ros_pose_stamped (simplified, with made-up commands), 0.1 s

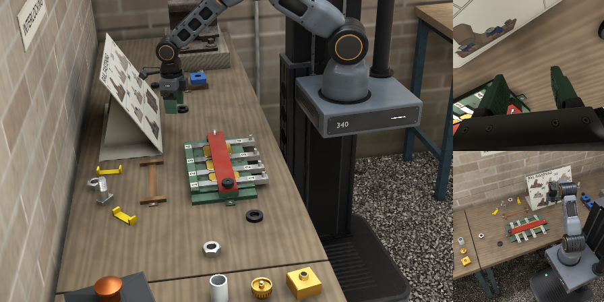R -101 -505 95, 0 1 -100, -92 38 1, 62. Base. Camera 1604 -623 874, -86 14 -49, 19 98 -4
pose: {position: {x: -0.1006, y: -0.5051, z: 0.0953}, orientation: {x: 0.557, y: -0.831, z: -0.003, w: 0.000}}
gripper: {position: 0.0619}
base: {forward: 0.0000, left: 0.0000, turn_left: 0.000}

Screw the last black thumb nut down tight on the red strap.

pose: {position: {x: -0.1010, y: -0.5051, z: 0.0953}, orientation: {x: 0.557, y: -0.831, z: -0.003, w: 0.000}}
base: {forward: -0.0617, left: 0.0002, turn_left: -0.008}
